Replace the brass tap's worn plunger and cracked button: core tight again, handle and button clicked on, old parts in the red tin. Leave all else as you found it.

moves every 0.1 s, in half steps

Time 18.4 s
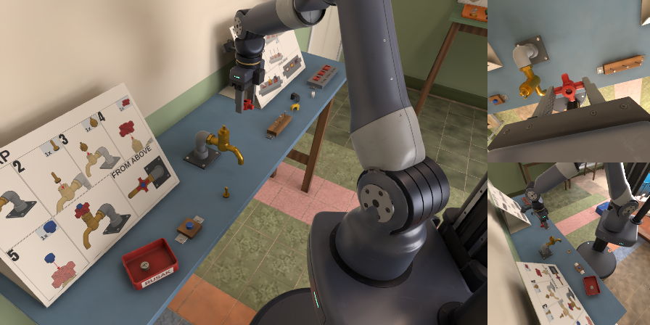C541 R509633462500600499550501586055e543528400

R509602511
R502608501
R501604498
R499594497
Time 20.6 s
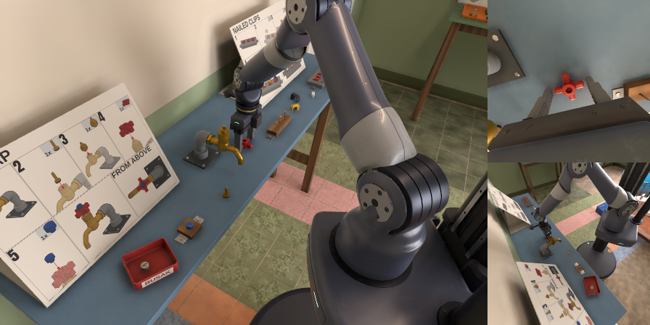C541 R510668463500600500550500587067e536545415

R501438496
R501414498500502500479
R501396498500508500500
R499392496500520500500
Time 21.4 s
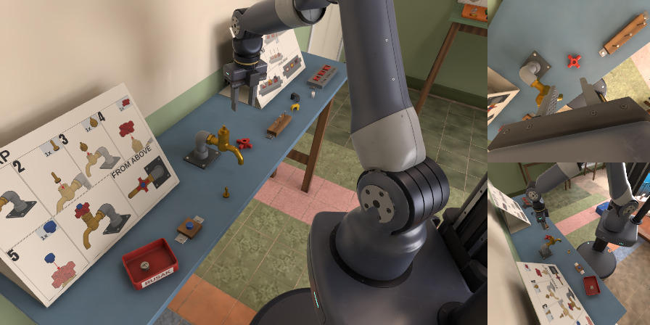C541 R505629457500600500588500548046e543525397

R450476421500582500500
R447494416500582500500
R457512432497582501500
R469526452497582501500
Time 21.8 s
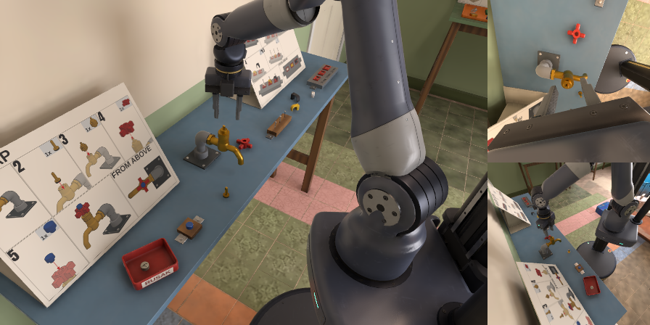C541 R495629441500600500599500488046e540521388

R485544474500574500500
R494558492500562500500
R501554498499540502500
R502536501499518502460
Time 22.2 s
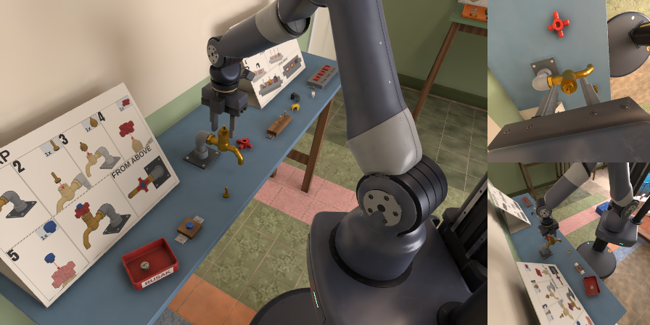C541 R494640439500600500587500451046e535524390

R502516501500506500460
R502504501500502500460
R501500498500500500465
hold
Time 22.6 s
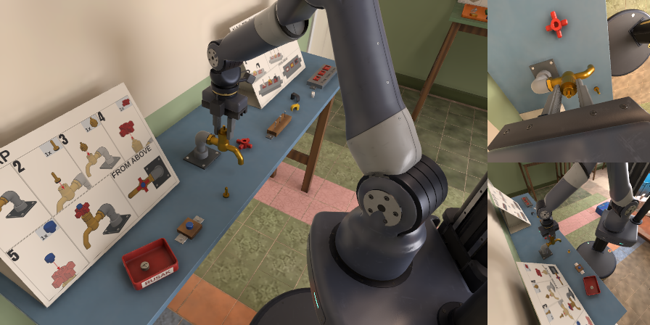C541 R494641439500600500586500450030e535525391

hold
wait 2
R501498498500454500500
R501498498502408501500
R501498498502394501500
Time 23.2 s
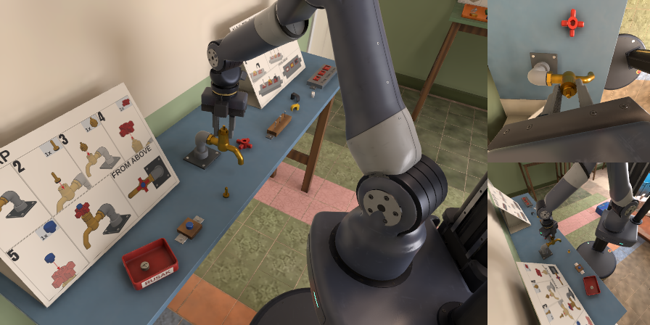C541 R494641439500600500598500481030e535525391

R501498498500392500500
R501498498500392500500
R501498498500394500500
R501498498500392500500
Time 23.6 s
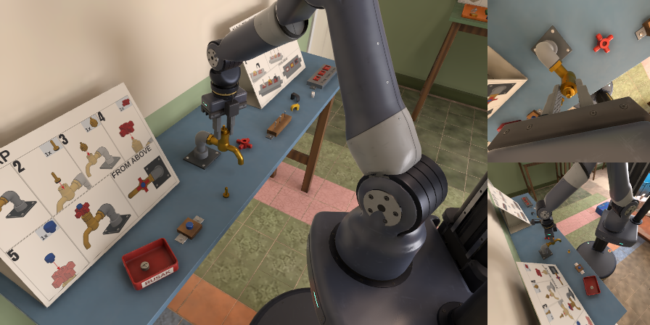C541 R494641439501600500575500566030e535525391

R501498498499394502500
R501496498499394502500
R501496498501392503500
R501496498499392502500
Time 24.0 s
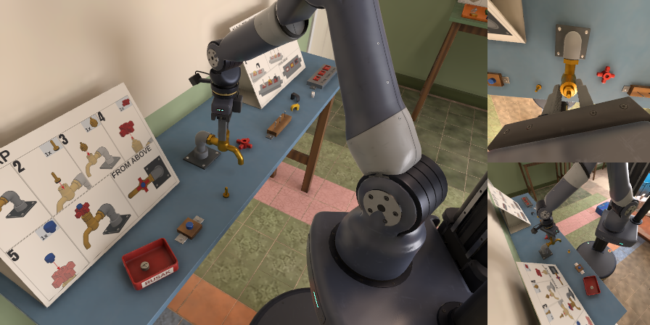C541 R494641439501600500513500599030e535525391

R501496498500394500500
R500496500500394500500
R500496500500394500500
R500496500501394503500
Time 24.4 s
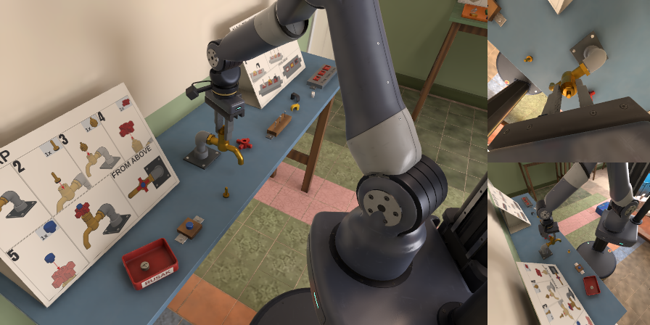C541 R494641439501600500429500571030e535525391

R500496500499394502500
R500496500500394500500
R500494500502394501500
R500494500501394503500
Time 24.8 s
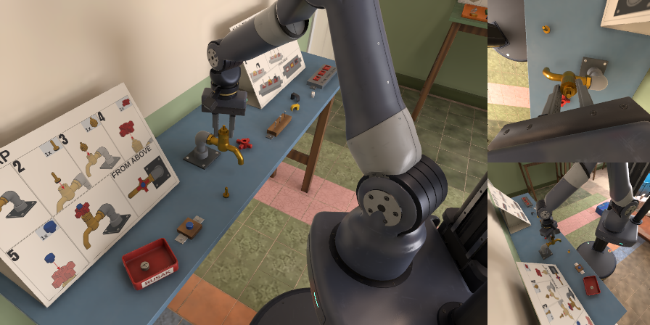C541 R494641439500600500400500498030e535525391

R500494500499400502500
R500494500501438503500
R500494500501478503500
hold
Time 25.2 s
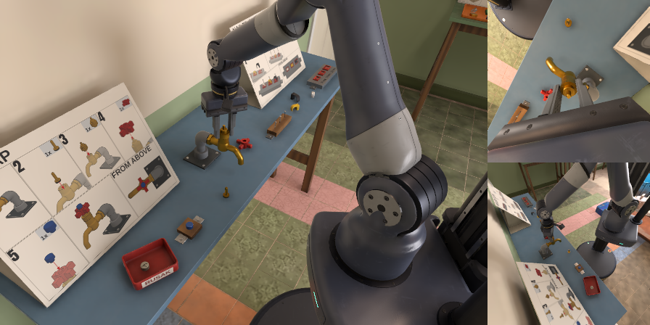C541 R494641439500600500408500461030e535525391

hold
R500494500499500502510
R500494500499500502508
hold
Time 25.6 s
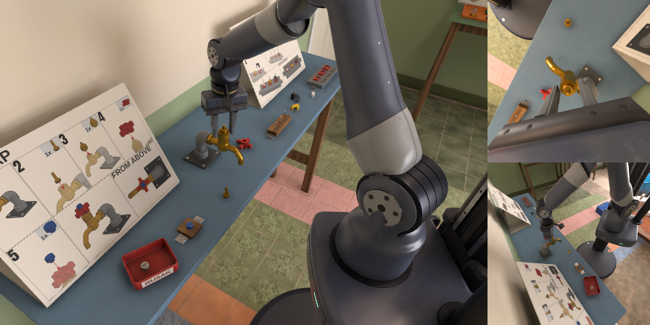C541 R493640439500600500408500461038e535525391

hold
R503500499500508500500
R503500499500546500500
R501500498500586500500
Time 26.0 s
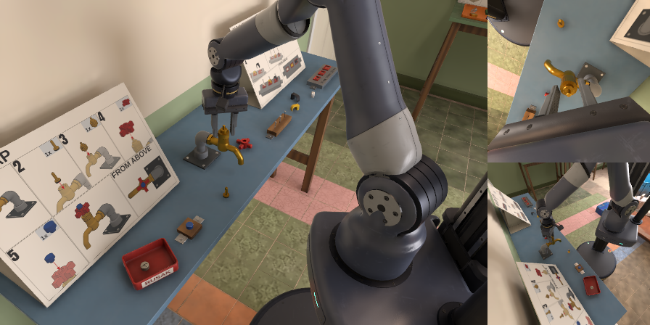C541 R494640439500600500401500485038e535525391

R501500498500602500500
R501500498500604500500
R501500498498608499500
R500500500498606499500
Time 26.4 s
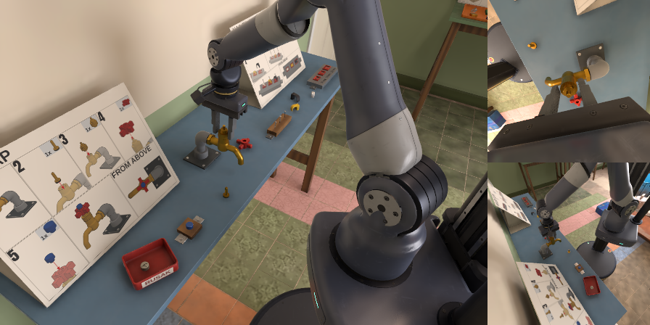C541 R494640439500600500414500552038e535525391

R502500501500606500500
R503500499500606500500
R501498498500606500500
R500498500498604499500
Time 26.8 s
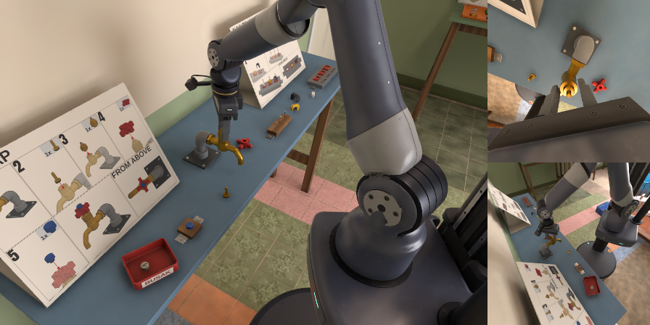C541 R494641439500600500478500598038e535525391

R500500500498606499500
R501500498500606500500
R501500498500604500500
R501498498500606500500
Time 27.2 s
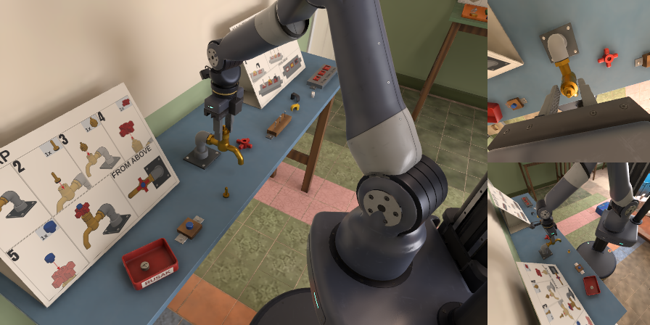C541 R494641439500600500564500577038e535525391

R503500499498606499500
R501500498498606499500
R500500500500606500500
R500498500500604500500
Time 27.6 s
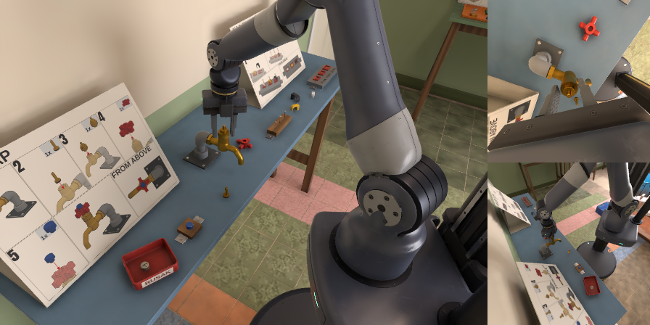C541 R494641439500600500600500508038e535525391

R503498499500606500500
R503500499500606500500
R501500498500606500500
R500500500500608500500
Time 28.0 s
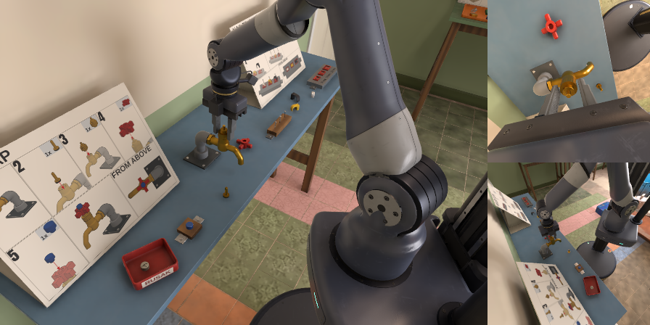C541 R494641439500600500574500433038e535525391

R500500500500604500500
R500498500500604500500
R501498498500606500500
R501500498500606500500
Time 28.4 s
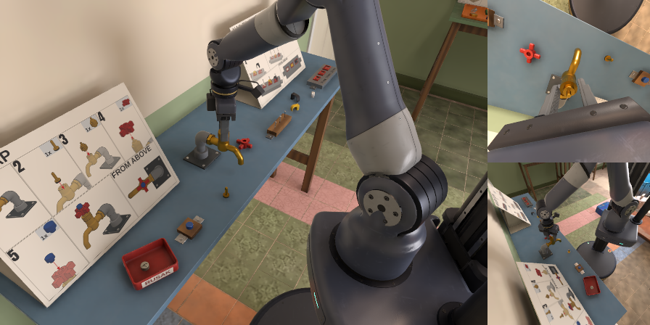C541 R494641439500600500503500400038e535525391

R503500499500606500500
R502500501500598500500
R500498500500560500500
R501498498500520500500
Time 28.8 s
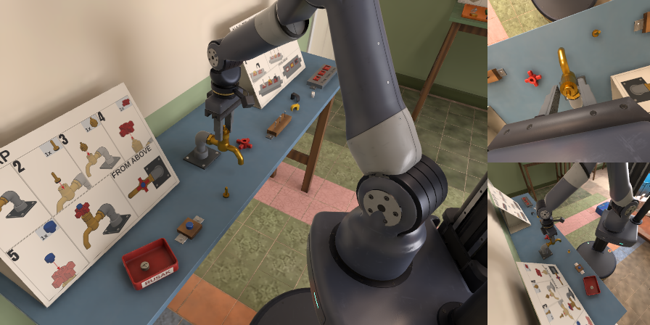C541 R494641439500600500449500414038e535525391

hold
R500500500500500500462
R500500500
hold
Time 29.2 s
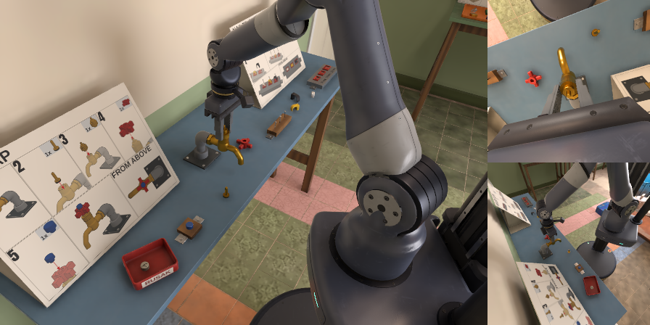C541 R494641439500600500448500415030e535525391

hold
R501498498500492500500
R501498498500454500500
R501498498500416500500
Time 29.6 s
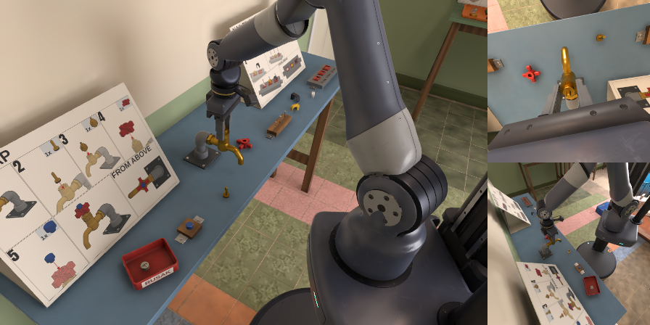C541 R494641439500600500470500405030e535525391

R503498499500398500500
R503498499502394501500
R503498499502394501500
R503498499500394500500
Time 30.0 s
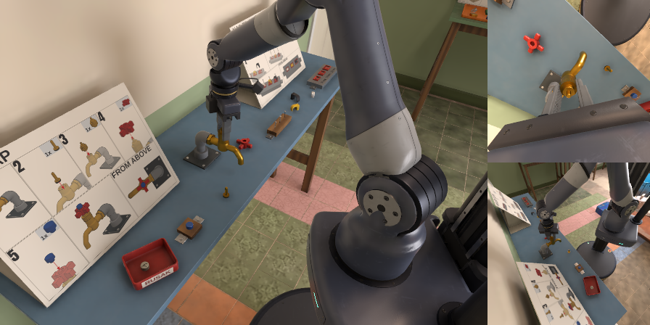C541 R494641439500600500538500407030e535525391

R503498499500394500500
R502498501501396503500
R500498500499394502500
R500496500502392501500
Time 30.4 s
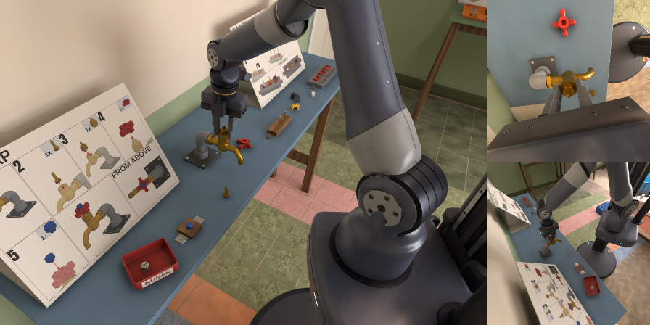C541 R494641439501600500596499474030e535525391

R500496500501394503500
R500496500499394502500
R500496500501394503500
R500496500501396503500
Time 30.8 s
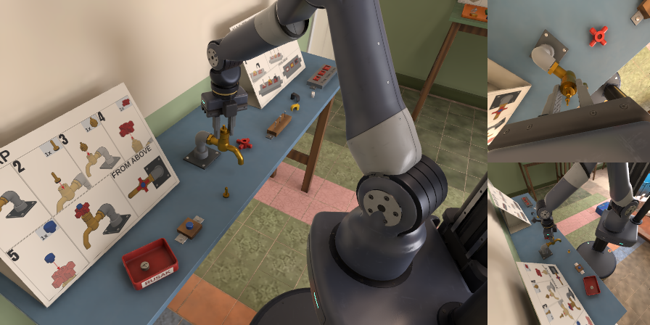C541 R494641439501600500586500551030e535525391

R500496500499396502500
R500496500499392502500
R500496500499392502500
R500496500499394502500
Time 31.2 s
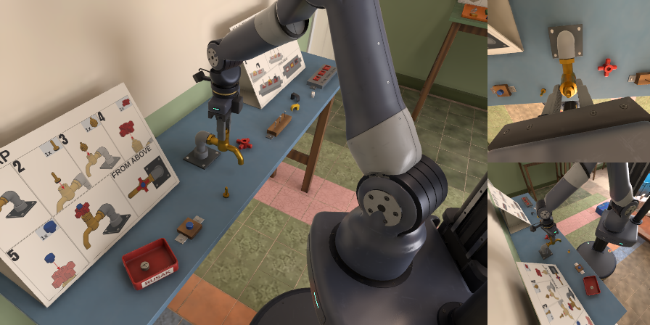C541 R494641439501600500522500598030e535525391

R498496499499396502500
R498496499499394502500
R498496499499392502500
R499496497499392502500
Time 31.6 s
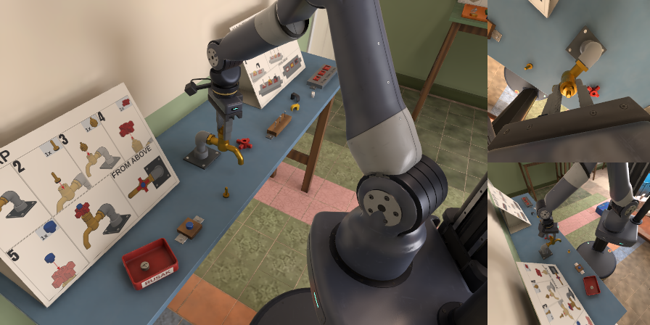C541 R494641439501600500454500589030e535525391

R499494497499394502500
R499494497499394502500
R499494497499394502500
R501494498499394502500
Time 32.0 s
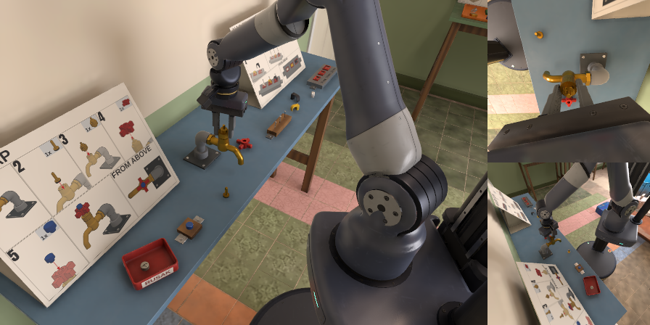C541 R494641439501600500404500527030e535525391

R501494498499394502500
R501494498499402502500
R501494498499438502500
hold
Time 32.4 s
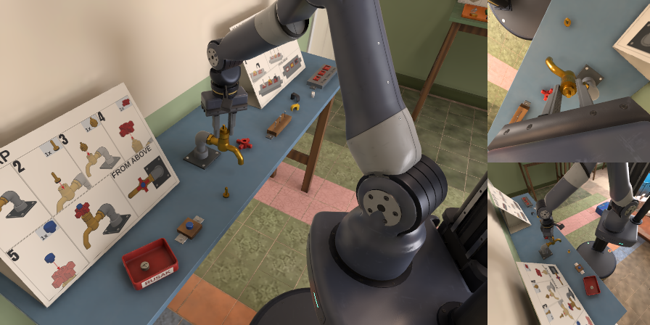C541 R494641439500600500408500461030e535525391

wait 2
R501494498499500502510
R501494498500500500508
hold
R501494498499500502500
hold
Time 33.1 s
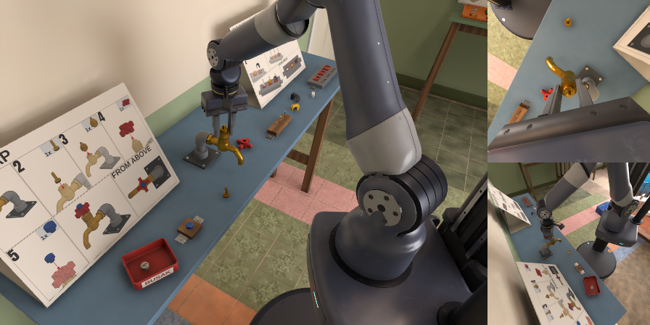C541 R494641439500600500408500461030e535525391

hold
hold
hold
R503500499500524500500
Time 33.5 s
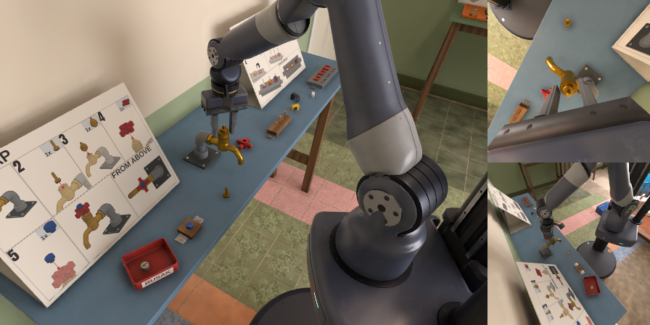C541 R494640439500600500408500461038e535525391

R503500499500566500500
R501500498500596500500
R501500498498606499500
R501500498498606499500
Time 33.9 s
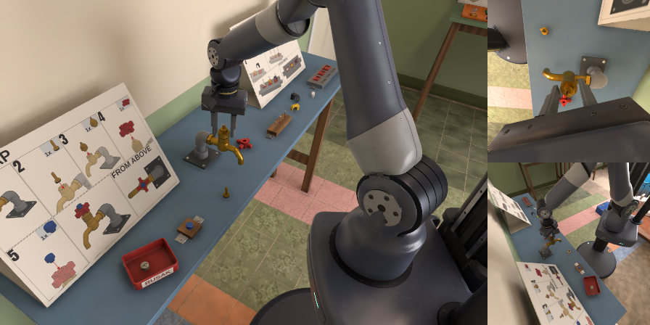C541 R494640439500600500403500523038e535525391

R500500500500608500500
R500500500500606500500
R503498499500606500500
R503498499500606500500
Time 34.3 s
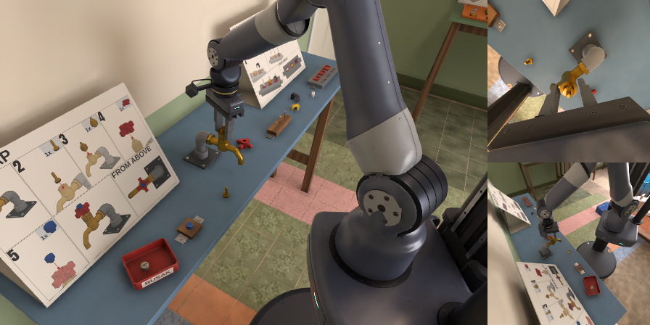C541 R494640439500600500450500587038e535525391

R501500498500606500500
R500500500498606499500
R500500500498606499500
R501500498500606500500
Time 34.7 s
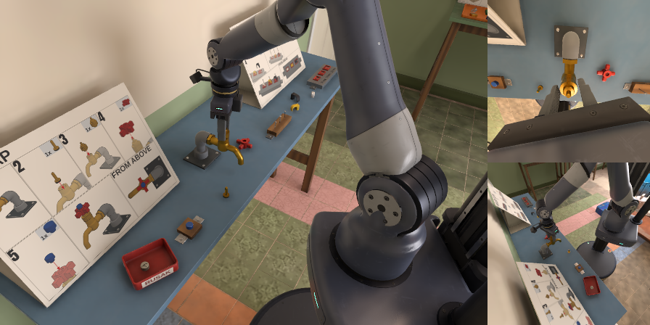C541 R494640439500600500528500596038e535525391

R501498498500606500500
R501498498500604500500
R502500501500606500500
R500500500500608500500
